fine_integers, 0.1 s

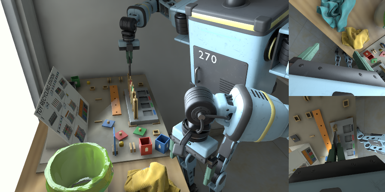R 201 -488 256, 0 0 -100, -86 51 0, 5. L 535 227 269, 0 0 -100, 0 -100 0, 110. Base. Camera 908 465 771, -55 -64 -54, -76 65 1
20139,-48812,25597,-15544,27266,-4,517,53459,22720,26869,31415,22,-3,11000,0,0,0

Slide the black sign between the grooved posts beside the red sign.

20142,-48809,25028,-15547,27268,7,17,53468,22724,26887,31415,22,-5,11000,-21,-11,-2
